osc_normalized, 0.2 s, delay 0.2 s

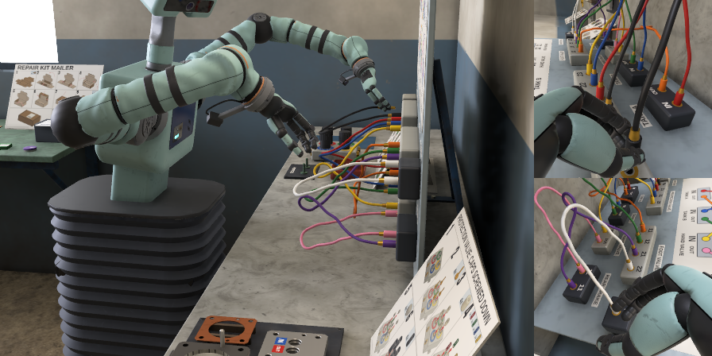R 487 -451 347, 58 -20 -79, 32 95 0, 27, tips 13 19 105, 18 59 105, 3 59 105. L 591 359 277, 63 1 -77, -2 100 0, 8, tips 13 -29 105, 18 -50 106, 3 -49 105. Base. Camera 689 -1703 659, -20 94 -28, 98 21 -2

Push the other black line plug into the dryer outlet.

[0.000, 0.000, 0.000, 0.000, 0.000, 0.000, 0.32, 0.000, 0.000, 0.000, 0.000, 0.000, 0.000, 0.000, 0.000, 0.000, 0.043, -0.003, -0.008, 0.006, -0.025, -0.012, 1.00, 0.000, 0.000, 0.000, 0.000, 0.000, 0.000, 0.000, 0.000, 0.000, 0.000, 0.000, 0.000]
